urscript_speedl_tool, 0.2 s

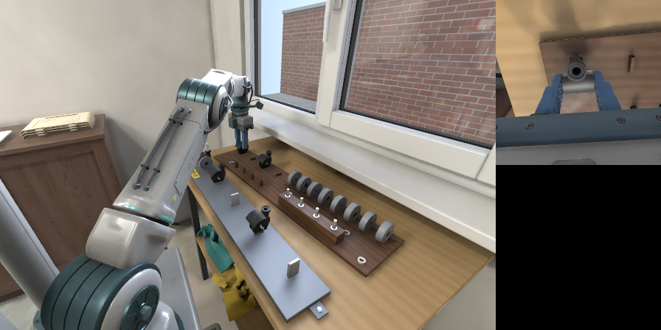R -35 355 850, 0 100 0, 56 0 -83, 37. Camera 407, -1 47 88, 100 3 0

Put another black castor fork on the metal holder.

speedl(in_tool([-0.002, 0.000, -0.010, 0.00, 0.00, 0.00]), a=5)
rq_move(199)
